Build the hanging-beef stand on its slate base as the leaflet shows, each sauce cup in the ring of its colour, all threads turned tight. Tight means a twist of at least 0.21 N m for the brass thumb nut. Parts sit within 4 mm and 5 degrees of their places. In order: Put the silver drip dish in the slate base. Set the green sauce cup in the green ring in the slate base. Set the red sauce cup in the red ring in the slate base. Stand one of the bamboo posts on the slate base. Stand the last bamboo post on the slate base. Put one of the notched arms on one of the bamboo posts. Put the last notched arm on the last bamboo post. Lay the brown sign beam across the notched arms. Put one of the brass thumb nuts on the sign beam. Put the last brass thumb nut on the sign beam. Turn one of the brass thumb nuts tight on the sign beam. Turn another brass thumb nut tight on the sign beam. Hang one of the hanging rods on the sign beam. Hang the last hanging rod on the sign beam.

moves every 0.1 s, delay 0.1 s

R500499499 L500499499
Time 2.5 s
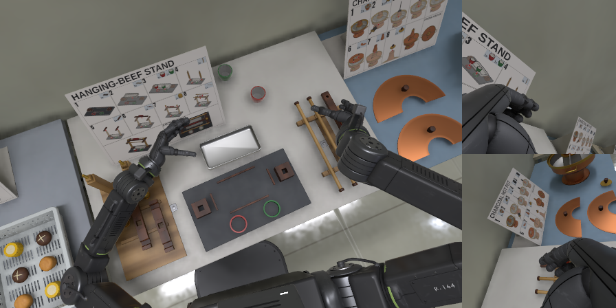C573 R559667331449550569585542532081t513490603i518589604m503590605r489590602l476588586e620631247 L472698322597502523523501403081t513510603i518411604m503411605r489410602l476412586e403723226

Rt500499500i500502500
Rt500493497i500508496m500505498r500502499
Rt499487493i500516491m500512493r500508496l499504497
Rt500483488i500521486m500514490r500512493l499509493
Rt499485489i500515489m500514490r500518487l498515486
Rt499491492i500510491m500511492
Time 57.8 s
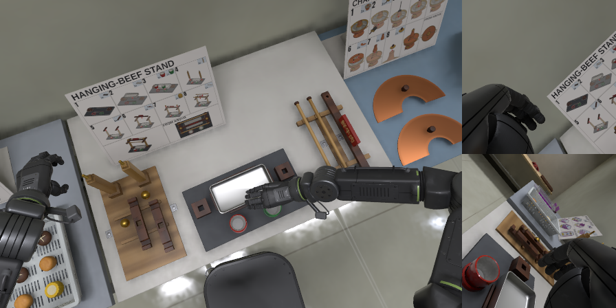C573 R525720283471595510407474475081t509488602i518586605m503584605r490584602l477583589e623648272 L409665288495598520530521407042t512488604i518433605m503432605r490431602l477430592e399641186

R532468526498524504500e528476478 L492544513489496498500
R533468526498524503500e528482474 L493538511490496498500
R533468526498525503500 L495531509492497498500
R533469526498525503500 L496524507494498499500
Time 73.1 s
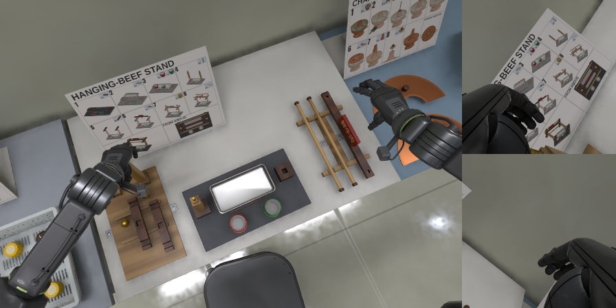C573 R579668331488594532468466588081t509488602i518586605m503584605r490584602l477583589e647632244 L437687300500600498510498401046t506489603i517431605m503431605r490431602l477430592e404648211

L479501509502482501500
L482500508502484501500
L485500506501487500500
L488500505501490500500
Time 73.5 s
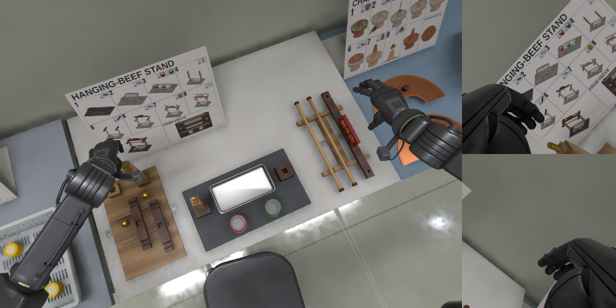C573 R579668331488594532468466588081t509488602i518586605m503584605r490584602l477583589e647632244 L431688303500600499528499404046t506489603i517431605m503431605r490431602l477430592e404648212

L492500502501493500500
hold
L499499499
L500499499
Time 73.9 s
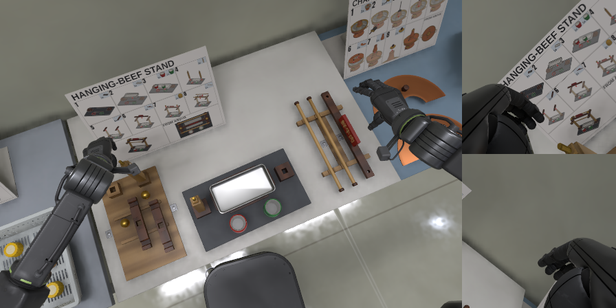C573 R579668331488594532468466588081t509488602i518586605m503584605r490584602l477583589e647632244 L427688304500600500537500407046t506489603i517431605m503431605r490431602l477430592e405648213

hold
hold
L500507499t507500501i500501500m500502500
L500516499
L500527499
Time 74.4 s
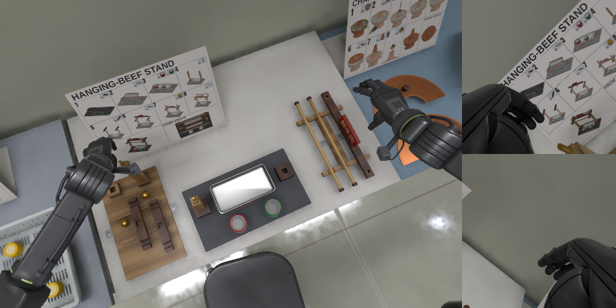C573 R579668330488594532468466588081t509488602i518586605m503584605r490584602l477583589e647632244 L428690304500600500537500407045t510490604i517432605m503432605r490431602l477430592e405649213

L500534499
L499536500
L500536499
L500532499
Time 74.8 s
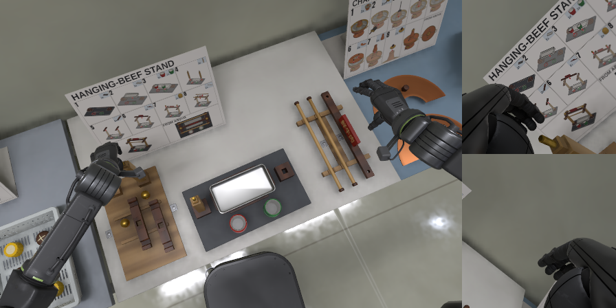C573 R579668331488594532468466588081t509488602i518586605m503584605r490584602l477583589e647632244 L427700305500600500538500407044t513489604i517432605m503432605r490431602l477430592e406652213

L500527499500500500500
L500521498
L500516498
L500510498
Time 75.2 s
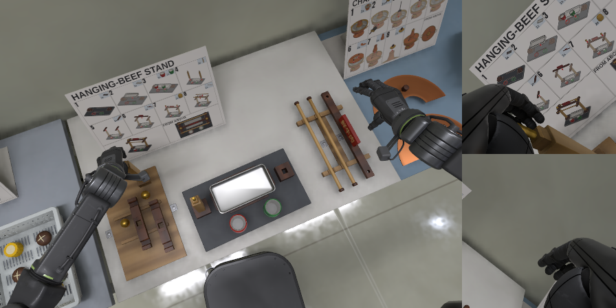C573 R579668331488594532468466588081t509488602i518586605m503584605r490584602l477583589e647632244 L427708305500600500538500407044t513489604i517432605m503433605r490431602l477430592e407656213

hold
hold
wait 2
L500499499t502487500i501509501m500509501
Lt502478499i502511500m500511499
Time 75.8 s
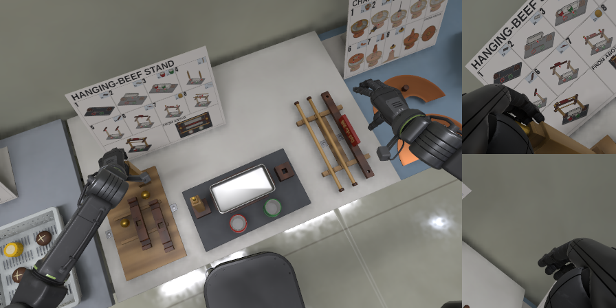C573 R579668331488594532468466588081t509488602i518586605m503584605r490584602l477583589e647632244 L427710305500600500538500407044t513489604i517432605m503433605r490431602l477430592e408657213

Lt502477499i501513499m500513498
Lt502479497i500514497m500513496
Lt503476494i499514496m500513495
Lt503472491i499515495m500514494
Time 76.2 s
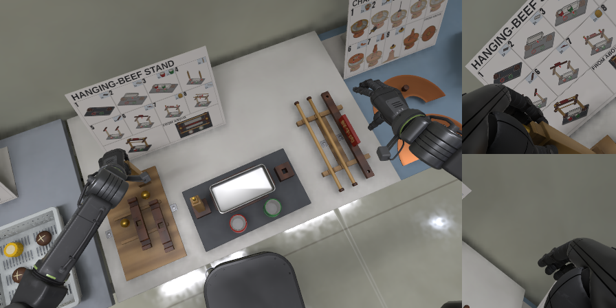C573 R579668330488594532468466588081t509488602i518586605m503584605r490584602l477583589e647632244 L427710305500600500538500407019t515474606i519442605m503443604r490431602l477430592e408657213

Lt502470489i499515495m501514493
Lt500469489
Lt498469488
hold
